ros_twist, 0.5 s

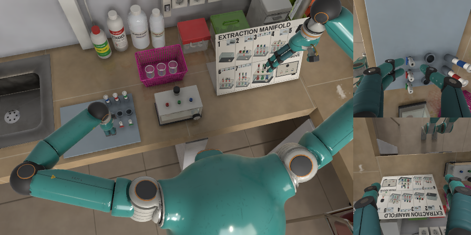R 386 -334 386, 0 1 -100, 0 100 1, 126, tips 0 -75 146, 12 74 147, -12 74 147. L 442 341 68, 20 0 -98, 98 0 20, 31, tips 0 24 145, 12 -23 147, -12 -23 146. Base. Camera -47 169 1156, 38 -10 -92, -23 -97 1

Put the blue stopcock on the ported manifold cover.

right_twist: {linear: {x: 0.000, y: 0.000, z: 0.000}, angular: {x: 0.00, y: 0.00, z: 0.00}}
right_gripper: {position: 0.126}
right_thumb: {thumb_x: 0.000, thumb_y: 0.000, thumb_z: 0.000}
right_index: {index_x: 0.000, index_y: 0.000, index_z: 0.000}
right_middle: {middle_x: 0.000, middle_y: 0.000, middle_z: 0.000}
left_twist: {linear: {x: 0.001, y: 0.003, z: -0.058}, angular: {x: 0.02, y: -0.02, z: -0.01}}
left_gripper: {position: 0.030}
left_thumb: {thumb_x: 0.000, thumb_y: 0.000, thumb_z: 0.000}
left_index: {index_x: 0.000, index_y: 0.000, index_z: 0.000}
left_middle: {middle_x: 0.000, middle_y: 0.000, middle_z: 0.000}
cmd_vel: {linear: {x: 0.000, y: 0.000}, angular: {z: 0.000}}
